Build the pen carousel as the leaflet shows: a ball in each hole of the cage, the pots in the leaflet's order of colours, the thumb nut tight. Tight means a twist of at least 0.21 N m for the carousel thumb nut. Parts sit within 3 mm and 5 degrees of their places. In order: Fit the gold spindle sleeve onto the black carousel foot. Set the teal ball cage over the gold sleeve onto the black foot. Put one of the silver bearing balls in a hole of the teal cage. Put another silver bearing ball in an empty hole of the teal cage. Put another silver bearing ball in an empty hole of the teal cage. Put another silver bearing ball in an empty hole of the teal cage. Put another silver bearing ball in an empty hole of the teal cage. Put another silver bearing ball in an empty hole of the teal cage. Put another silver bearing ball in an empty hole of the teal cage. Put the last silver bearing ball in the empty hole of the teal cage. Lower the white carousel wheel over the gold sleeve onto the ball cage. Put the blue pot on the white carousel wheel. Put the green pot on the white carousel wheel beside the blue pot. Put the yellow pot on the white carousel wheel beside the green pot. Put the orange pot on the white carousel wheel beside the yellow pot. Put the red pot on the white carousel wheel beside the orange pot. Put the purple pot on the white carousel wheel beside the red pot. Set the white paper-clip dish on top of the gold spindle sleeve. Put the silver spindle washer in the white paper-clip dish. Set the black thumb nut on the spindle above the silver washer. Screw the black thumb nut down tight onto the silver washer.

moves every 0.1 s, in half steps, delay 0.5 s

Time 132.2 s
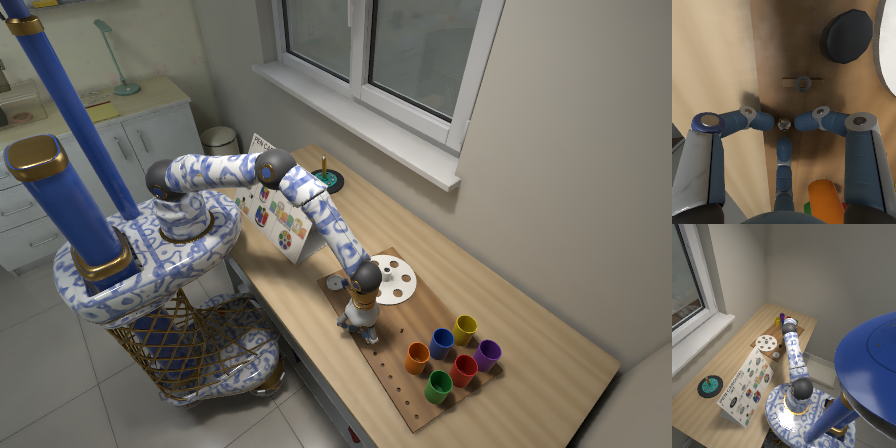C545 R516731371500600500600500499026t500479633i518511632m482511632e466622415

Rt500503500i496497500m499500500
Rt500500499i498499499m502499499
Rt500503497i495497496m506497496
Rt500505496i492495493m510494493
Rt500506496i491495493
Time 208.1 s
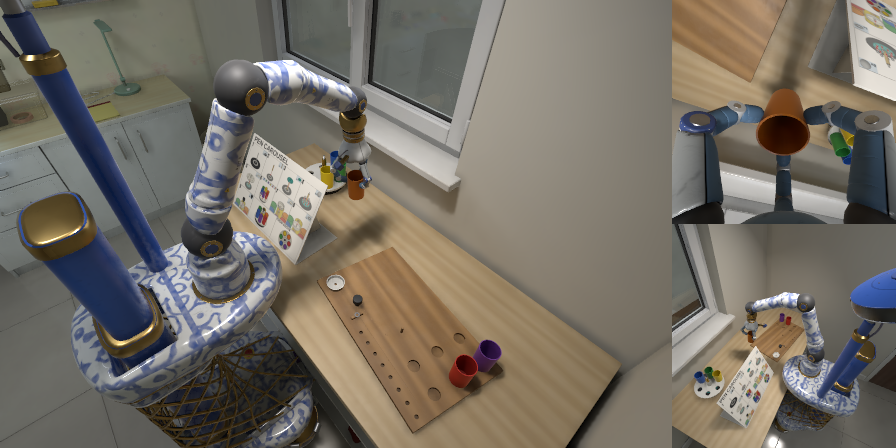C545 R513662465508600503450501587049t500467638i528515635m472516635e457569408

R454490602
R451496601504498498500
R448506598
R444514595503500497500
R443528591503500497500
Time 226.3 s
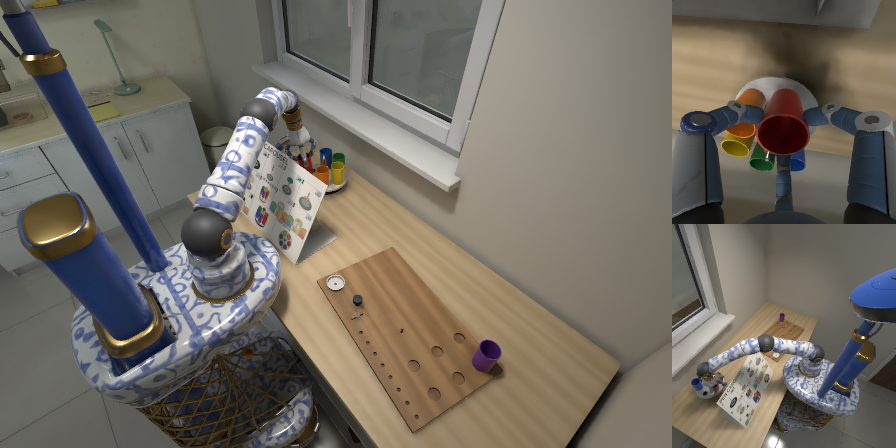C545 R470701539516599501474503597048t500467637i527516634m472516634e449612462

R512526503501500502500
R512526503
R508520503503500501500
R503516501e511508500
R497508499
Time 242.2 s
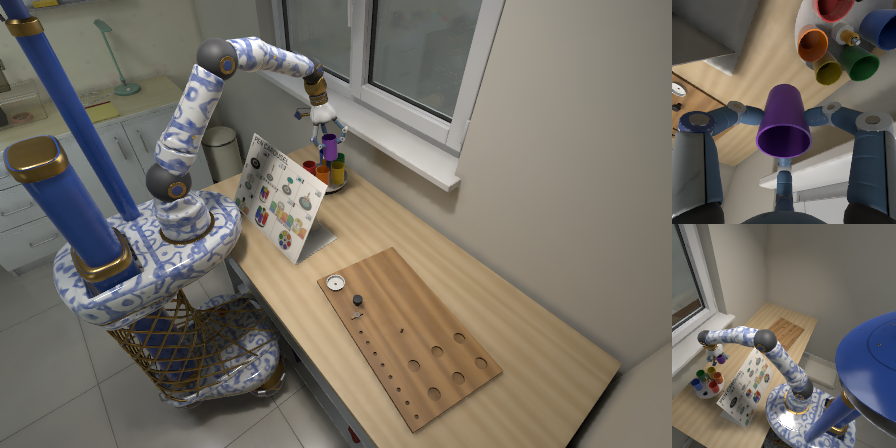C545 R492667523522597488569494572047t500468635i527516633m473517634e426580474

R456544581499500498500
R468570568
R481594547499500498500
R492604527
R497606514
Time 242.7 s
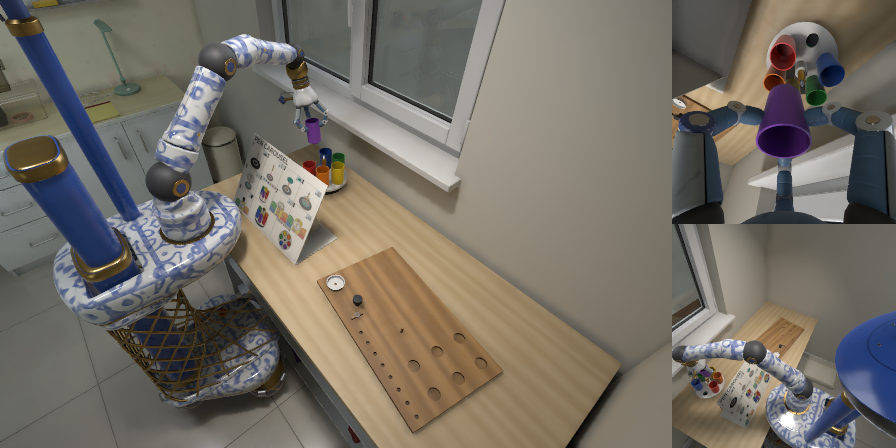C545 R477667548523596485569495572047t500468635i527516633m473517634e422588489

R500598506
R501574502
R500550500500500500500
R500524500
hold
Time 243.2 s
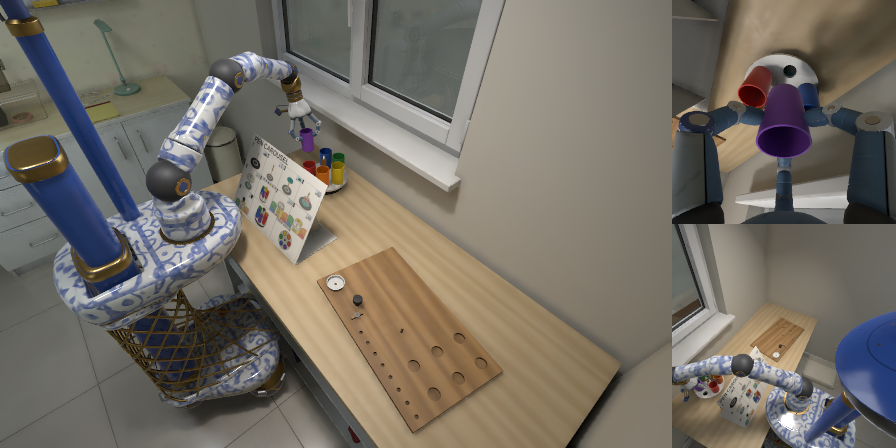C545 R472691560524596484570495572047t500468635i527516633m472516634e423603501

hold
hold
hold
hold
hold
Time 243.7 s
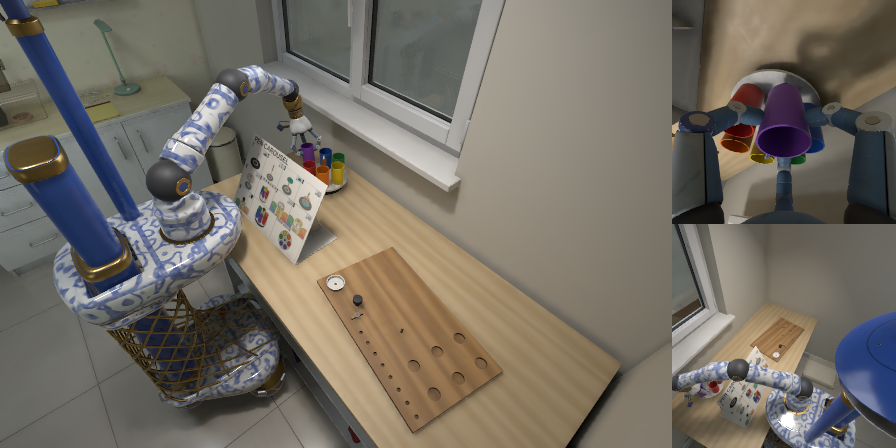C545 R472703560524596483570495572047t500468635i527516633m472516634e424609504

R497500499
Re507498495
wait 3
R505510496501500497500
R510522492502498495500
R511528491504498494500
R510526492504500494500
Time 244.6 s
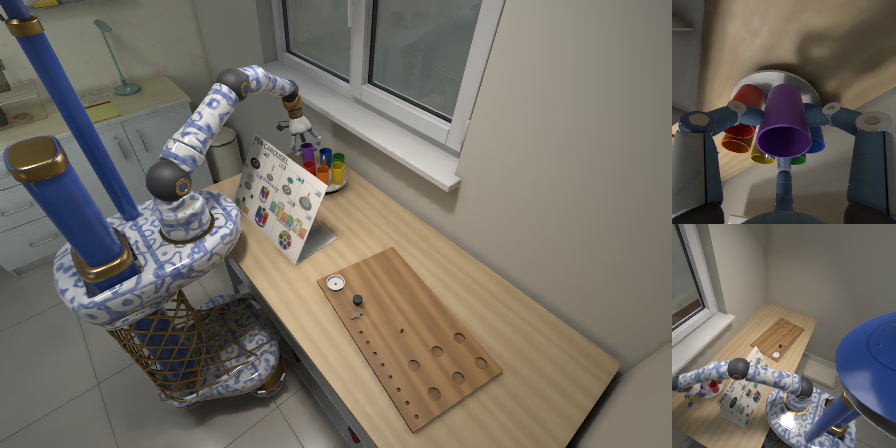C545 R472703560524596484570495572047t500468635i527516633m472516634e424608503

R506520493
R501514497t500505498i492494496m508497497
R498510501
R495506504
R495504504501498502500
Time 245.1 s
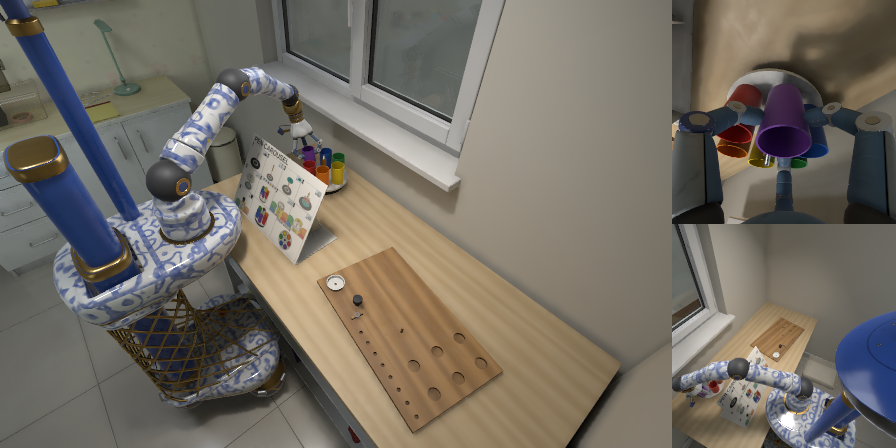C545 R473708558527595486569491572047t500468635i527516633m472516634e424608503

R496504502503498503500
R503504497506500508500
R510504494511500515500
R514506492511500517500
R513506490511500515500
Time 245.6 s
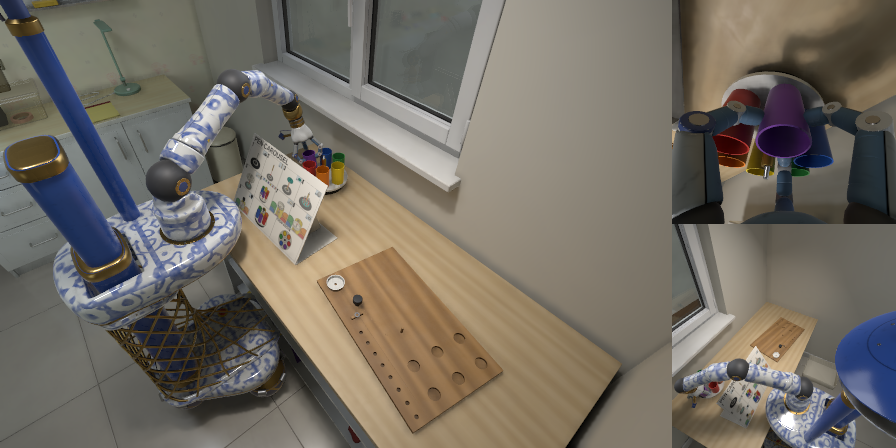C545 R473711558528595486569490572047t500468635i527516633m473516634e424610504

hold
R503502497502500504500i492496497
hold
hold
hold
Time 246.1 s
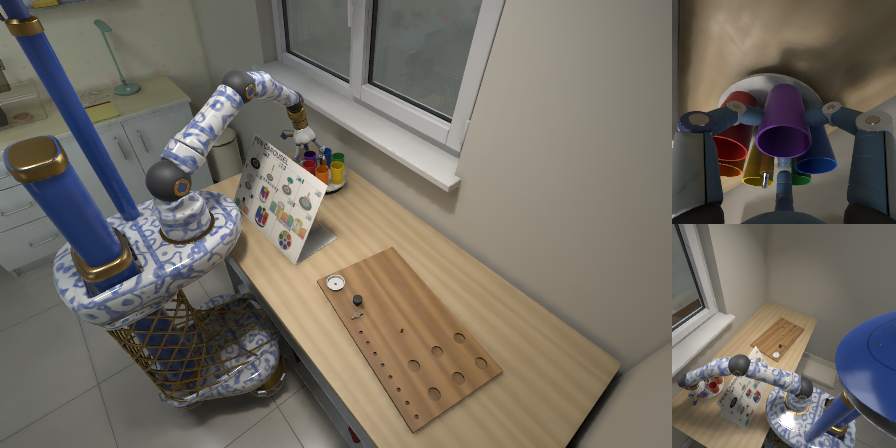C545 R475712557518598493569492571047t500468635i527516633m473516634e431608499

Rt500505497i493497497m506498498
Rt500501500i498499500m502499500
Rt500499501i501500500m500500501
Rm499500502
Rt500498503i501501502m498501503
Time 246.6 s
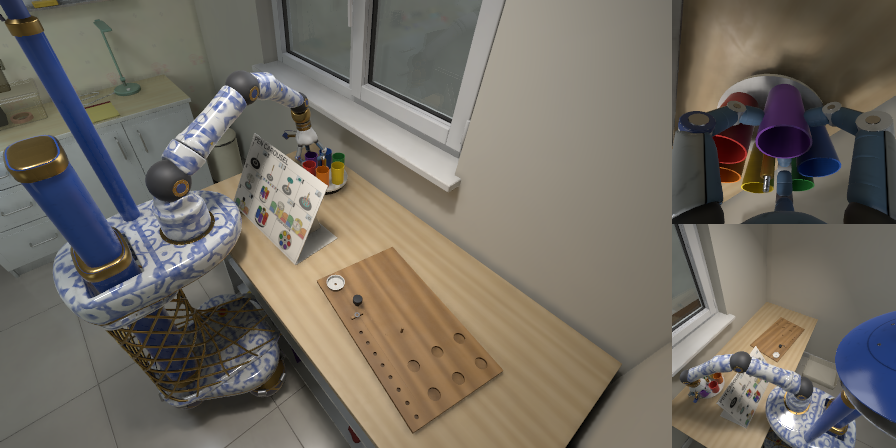C545 R475712557515599495570493571047t500468634i527516633m473517634e432608499

Rt500498503i502501503m498501504
Rt500496505i503502504m498502504
Rt500497503i503502505m499501502
R500496500t500498501i502501503m499500500
R500482500
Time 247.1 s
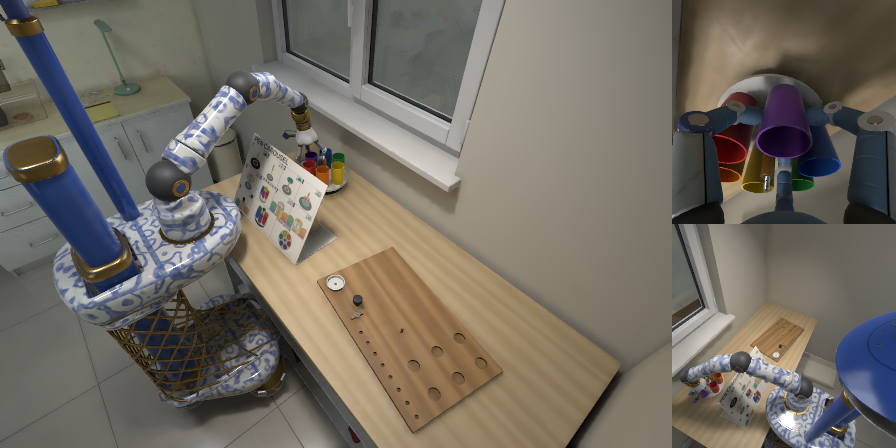C545 R475712557515599495570493571050t500467635i529517633m472517635e432608499

R500462500m499500500
R504434494m499500500
R511412485m499500500
R524408464501500502500
R537416443502500504500t500498502i502501503m497502503
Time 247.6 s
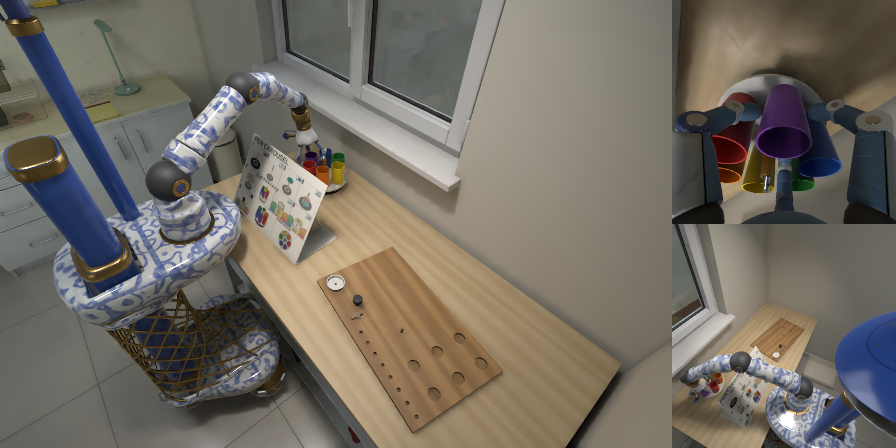C545 R475711557515599495570493571058t500463640i533519639m469519639e432608498

R548432423t500497503
R555446414500502504500i502501503
R555456409m499500501
R556464407499500503500
R556468405499500503500
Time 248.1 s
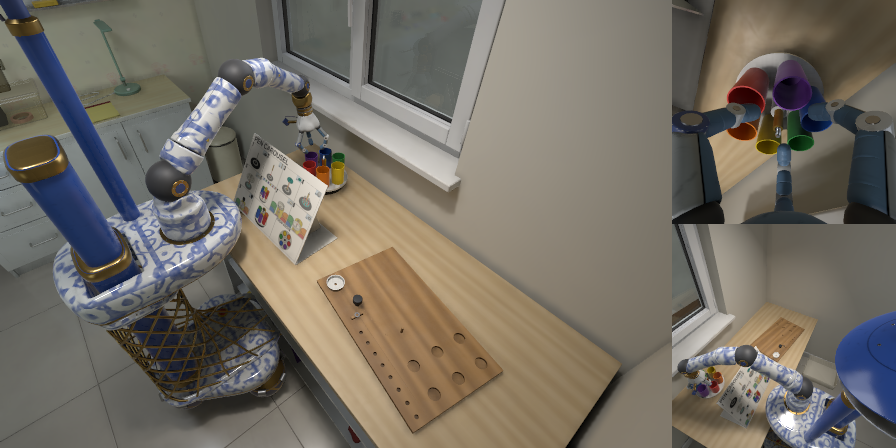C545 R480691550515599496570493571060t500462640i533519640m468519640e431595489

R557472402500502504500
R554476401
R551478398501500502500
R549480399501500502500
R547482396500502504500
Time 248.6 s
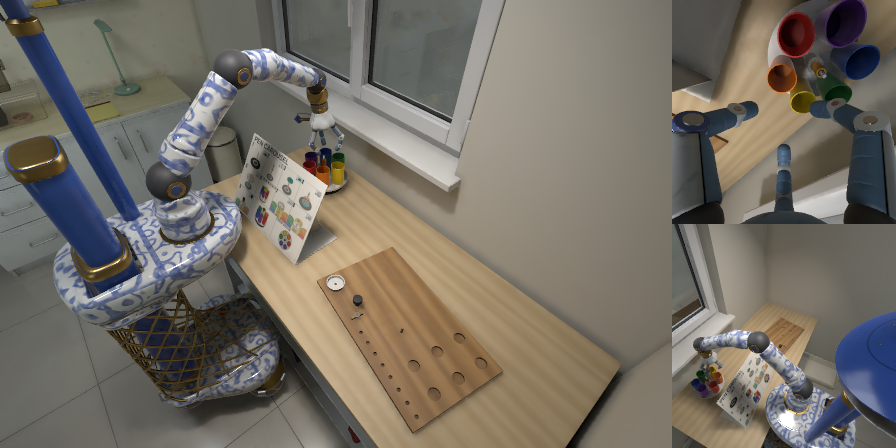C545 R495679526512599496570494571065t500460643i535520643m465520642e435586474

R545484394
R542488393501500502500
R537492391502500504500
R530498390
R523504389499502503500
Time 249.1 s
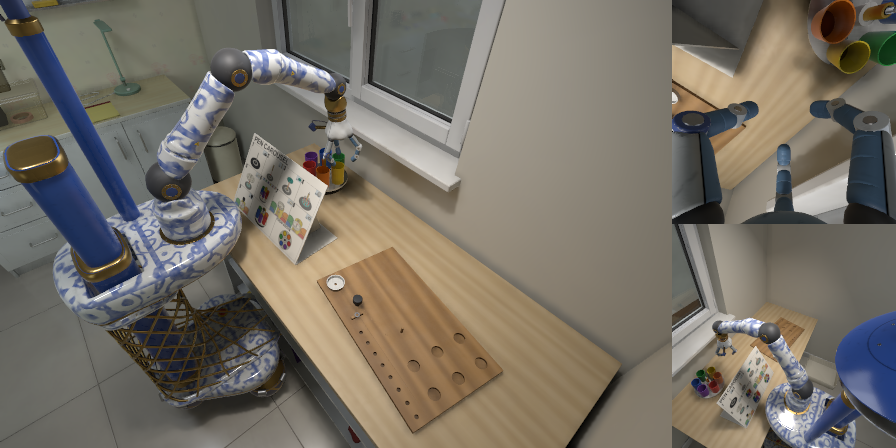C545 R508674499509600497571495570065t500460642i535520643m465520642e438581460

R512512389499502503500e506498448
R504522390502500504500e503498446
R494532392502500504500e501498452
R484540396
R477548399499502503500
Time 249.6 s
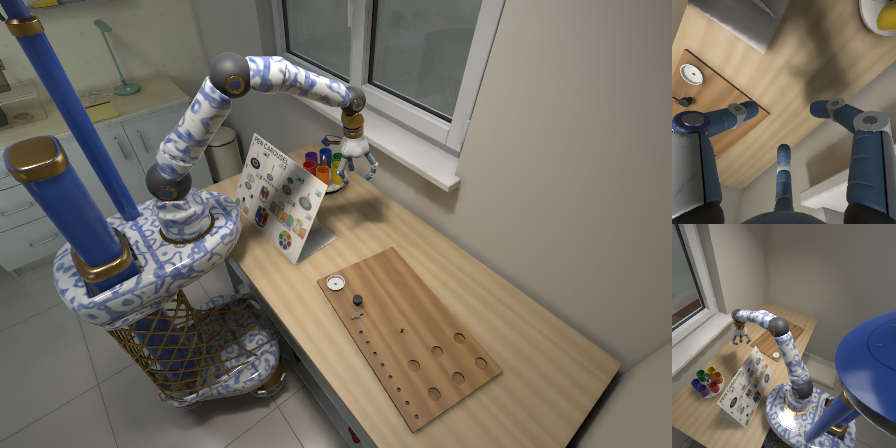C545 R517672470507600498572497570065t500460642i535520643m465520642e440580447

R471554406500500504500
R465560413
R462568416501502502500
R462574420501502502500
R463580427
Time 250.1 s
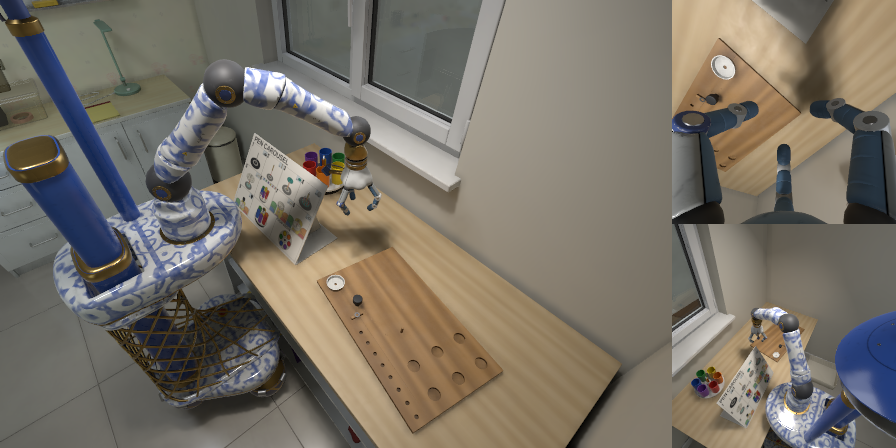C545 R514682442504600499572498569065t500460642i535520643m465520642e441579434

R464584435501500502500
R469586446
R476586458499500503500
R485570476
R494548492
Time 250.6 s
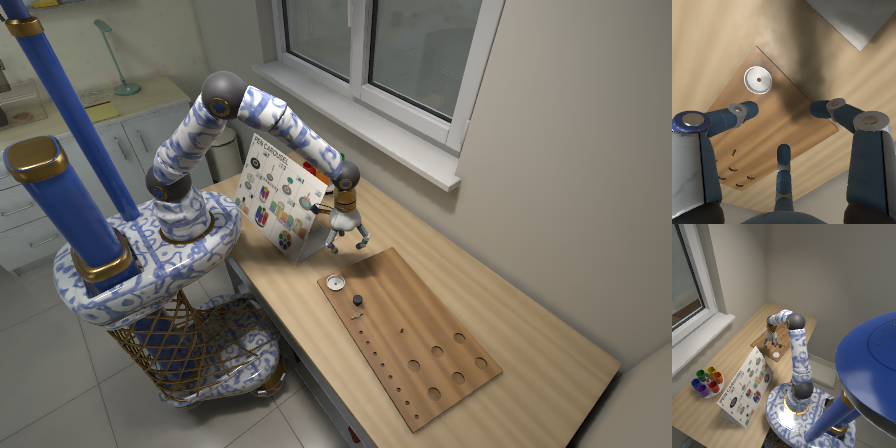C545 R504700420501600500572499569065t500460642i535520643m465520642e443582424

R497524497
hold
R500500500
hold
R501502502
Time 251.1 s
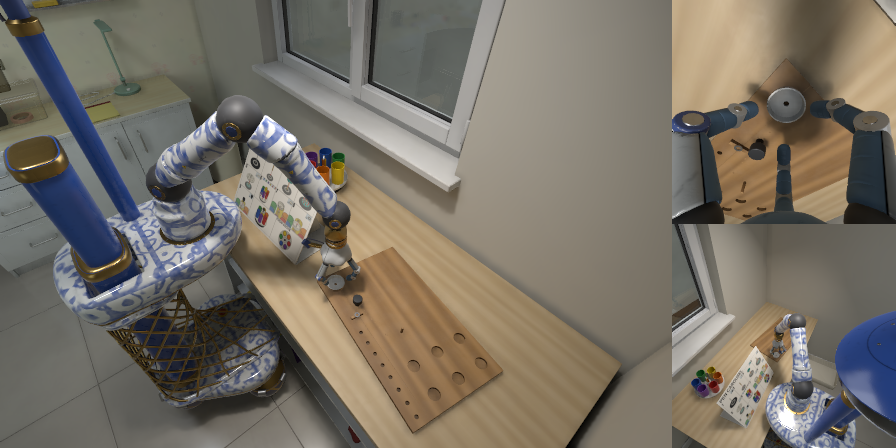C545 R499719411500600500572500569065t500460642i535520643m465520642e450591418

R500508504
R500520504
R500532504
R500540504
R500534504
R501524502t500502498i497499497m503499497
